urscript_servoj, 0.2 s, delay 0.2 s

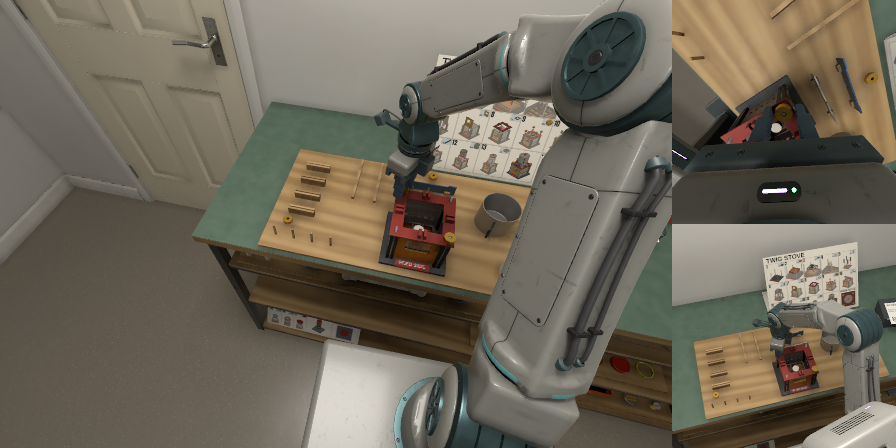R joints 10 28 29 109 -18 47 -31, 520 111 144, 1 0 -100, 87 -49 1, 33. Torso joints 528. Camera -5 165 709, 57 11 -81, 19 -98 0
servoj([0.1676, 0.4876, 0.5097, 1.9075, -0.3199, 0.8208, -0.5430])
rq_move(179)
set_torso([0.528])

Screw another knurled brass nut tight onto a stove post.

servoj([0.3285, 0.5432, 0.7248, 1.9083, -0.4655, 0.8602, -1.3417])
